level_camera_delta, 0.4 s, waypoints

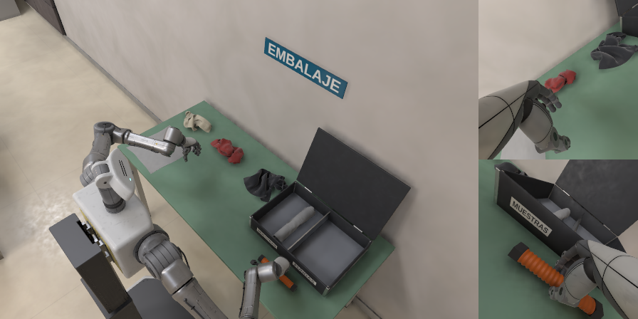R 213 1576 704, -1 100 0, 67 1 74, 26, tips 15 29 134, 24 71 135, 7 71 135, -11 71 131. L -227 1419 1287, -6 100 -6, -67 -8 -74, 59, tips 12 -13 134, 25 -88 135, 7 -88 135, -12 -89 132. Base. Camera 1603, 2 75 67, 100 -2 0

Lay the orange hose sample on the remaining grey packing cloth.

R429393564500509499485t500520494i500489497m500494498r500497499 L500500500500500500501t500500500i500500500m500500500r500500500 B500501500
